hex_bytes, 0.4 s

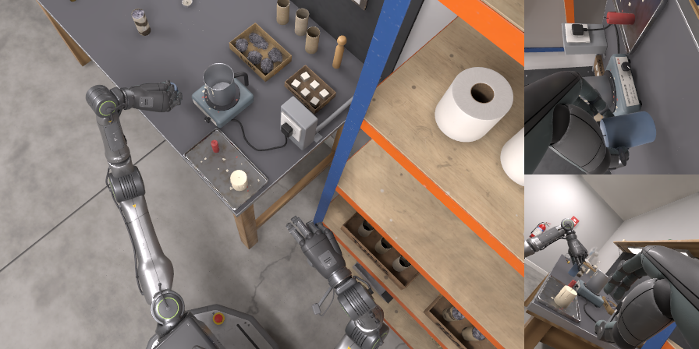R 73 1304 300, -36 67 65, -41 -74 53, 42, tips 18 26 148, 28 86 149, 7 86 149, -12 48 79, -26 46 71. L -327 1353 776, 23 64 74, -95 0 30, 28, tips 18 -24 148, 18 -86 149, 8 -54 75, -12 -51 67, -26 -49 61. Camera 1448, -2 94 34, 100 2 0

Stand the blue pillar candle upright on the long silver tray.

800800800800800800A1D8008008008008008008008008008008008008008008009E44F85B084E7FD845E3A800800800800800800800800800800800800800800800
